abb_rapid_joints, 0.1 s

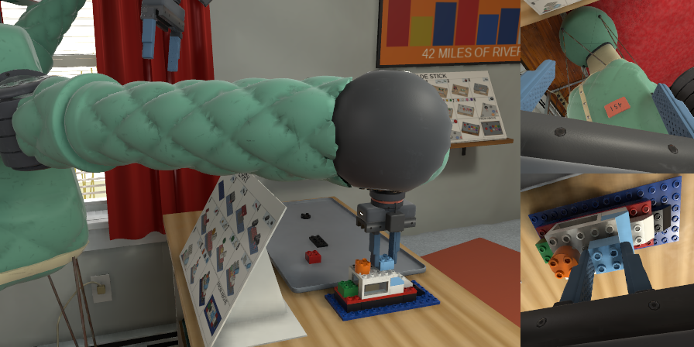R joints 102 70 -116 113 -93 73 -27, 682 -432 899, 0 0 -100, 94 -34 0, 30. L joints 142 23 -98 127 149 -66 42, 364 -90 1311, -21 -15 -97, -72 -65 26, 110. Torso joints 672. Base. Camera -42 -1020 1336, 55 79 -27, 82 -58 -2
T_ROB_R: MoveAbsJ [101.7,70.0,-116.5,113.4,-93.0,73.4,-26.9], vmax, fine, tool0;
T_ROB_R: g_MoveTo 30.4;
T_ROB_L: MoveAbsJ [142.2,22.8,-98.4,127.3,149.1,-65.6,41.7], vmax, fine, tool0;
T_ROB_L: g_MoveTo 110.0;
Set_torso [671.5];
Set_base [0.0,0.0,0.0];

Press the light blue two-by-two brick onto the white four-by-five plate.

T_ROB_R: MoveAbsJ [101.0,69.7,-116.6,113.1,-93.4,72.7,-26.9], vmax, fine, tool0;
T_ROB_R: g_MoveTo 0.0;
T_ROB_L: MoveAbsJ [142.1,22.8,-98.4,127.2,149.1,-65.7,41.6], vmax, fine, tool0;
